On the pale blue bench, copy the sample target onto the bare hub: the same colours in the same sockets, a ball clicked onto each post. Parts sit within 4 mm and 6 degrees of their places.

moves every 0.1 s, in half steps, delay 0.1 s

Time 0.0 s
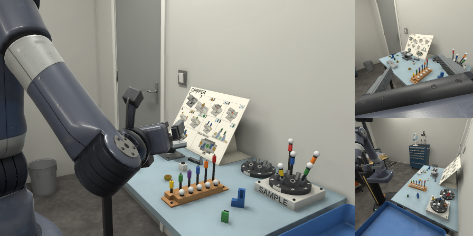C514 R487546401519508598595475484110e427484379

hold
B502502498
B508507493
B517513487
B525519480
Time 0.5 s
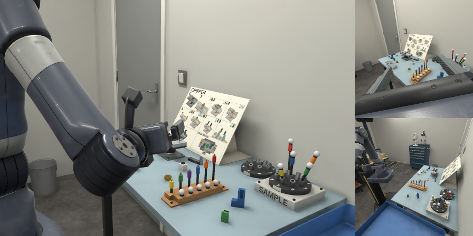C514 R487546401520507598595475483110e427484380

R500500506 B532525474
B538530469
B544534465
B548536462
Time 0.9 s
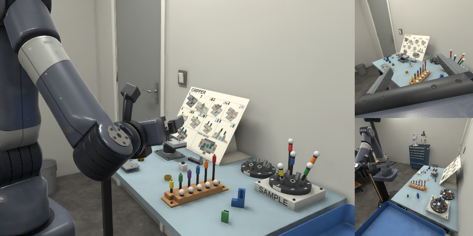C514 R487546412527508596594475476110e426484395

B551539459
B551539459
B552540458
B552540458
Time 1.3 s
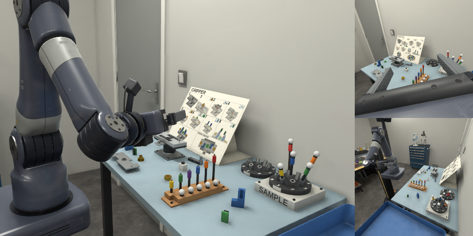C514 R489546430540508591589475463110e426484418

B549537461
B545534464
B539530469
B531525475
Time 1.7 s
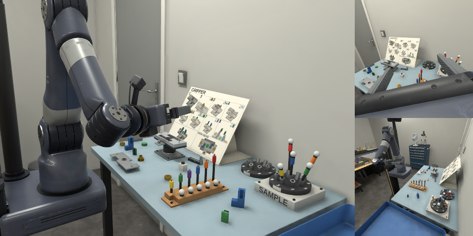C514 R494546445550508586585475453110e430484441

B525520479
B517514486
B510508492
hold
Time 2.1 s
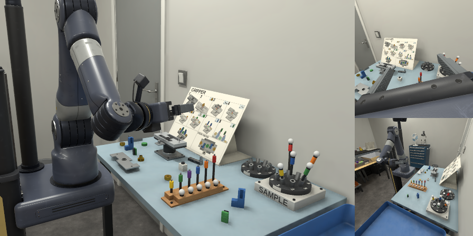C514 R497546452555508583582475448110e433484453

hold
hold
hold
hold
R513518513497502510460
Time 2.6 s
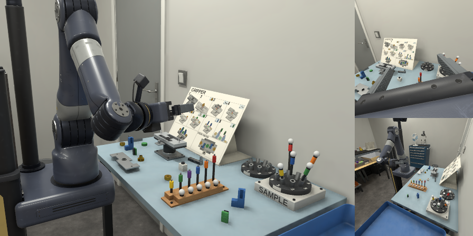C514 R497546452555508583582475448110e433484454

R527538529493504522460
R544558546488508535460
R553576555482512543500
R551594563476518549500
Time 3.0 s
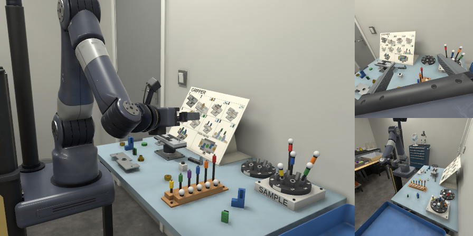C514 R502554458556520581583485446110e434483457

R549606568471524554500
R541604564464530550460
R529592553462532542460
R518566535469528528460
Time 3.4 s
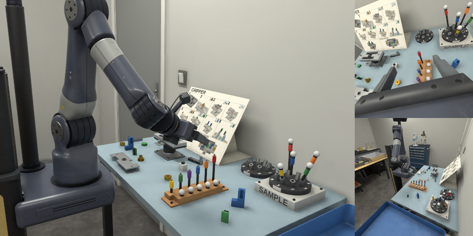C514 R513576472554556563575503434086e436481467

R511544521475522515460
R504522510484512507460
R500504502496504502465
R500500500
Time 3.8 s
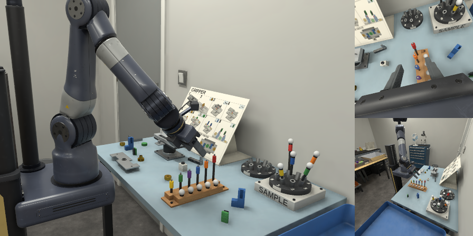C514 R516586477553573543563500422050e435480473

hold
hold
R514500509
R531500520498500500500
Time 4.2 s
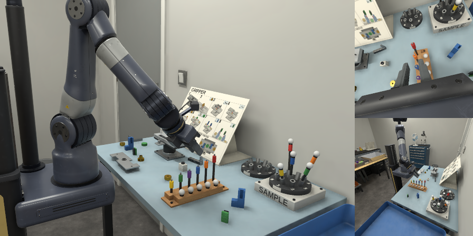C514 R516586477553573543563500422024e435480473

R548502534
R556506541
R558514541500500498500
R552520535
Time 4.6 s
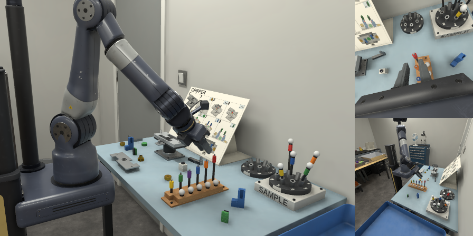C514 R526587484553573543563500422024e441482474

R531532520
R510542505
R500540500
R498532500
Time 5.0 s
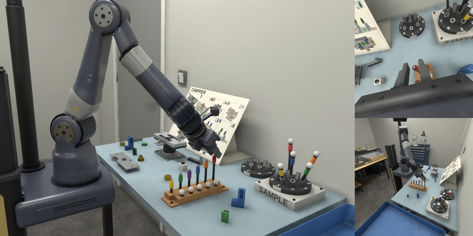C514 R533594489553573543563499422024e451485474

R498518500
hold
hold
hold
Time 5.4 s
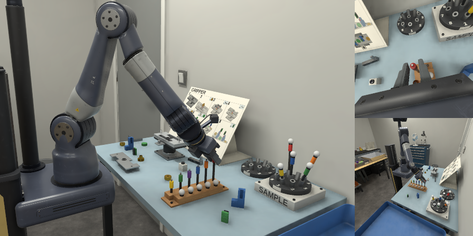C514 R533598489554573543563499422024e455487473

hold
R498500498500500500476
hold
hold
hold
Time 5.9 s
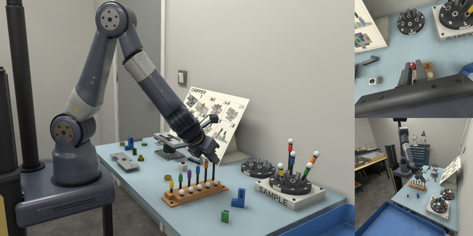C514 R533598488554573543563499422012e455487473

R500496500
R500480500
R502464504
R515456517496496502500
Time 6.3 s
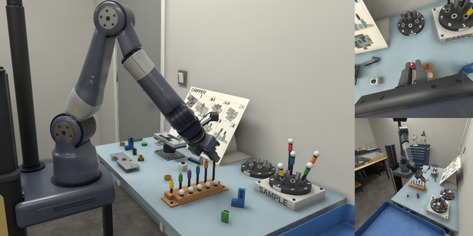C514 R533595489554573543563499422012e454486473

R532456534494490502500
R549466554492484504500
R563476567492480504500
R570486573490480504500
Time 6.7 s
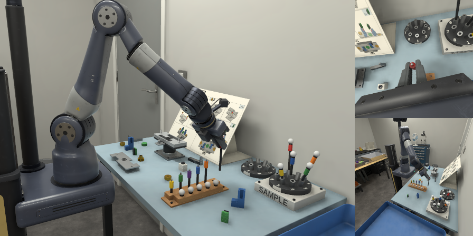C514 R542587498548577543570497428012e452485477

R568488575490478504500
R568490577490478504500
R568492575490478506500
R570494575490478506500
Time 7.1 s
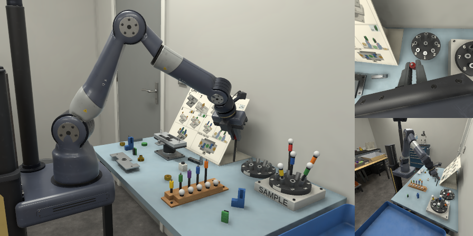C514 R557585514537582544581495441012e463491483

R568494573490480504500
R568494573490480504500
R568494573490478504500
R566502569490478504500
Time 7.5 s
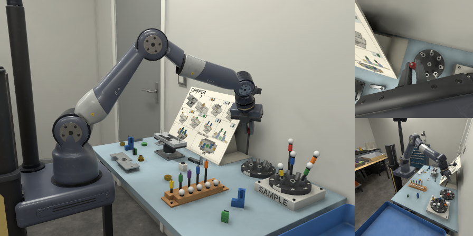C514 R573584530525587541589495455012e478503491

R561508561492480504500
R540518534496488502500
R519524511498494498500
R504514500
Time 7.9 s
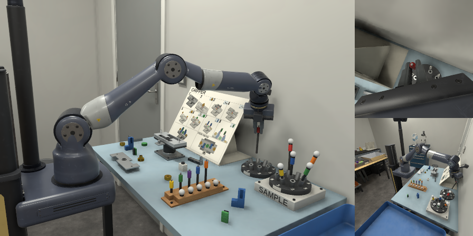C514 R584587541517591539594496467012e492522499

hold
R500498498
hold
hold
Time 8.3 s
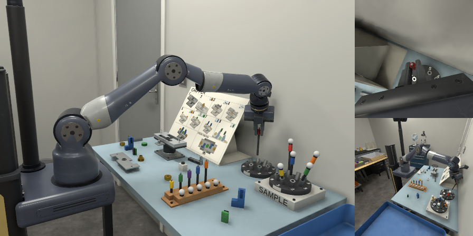C514 R584589541518590539594495467012e493523499

R500500496
R500502492
R499504490
R500506492
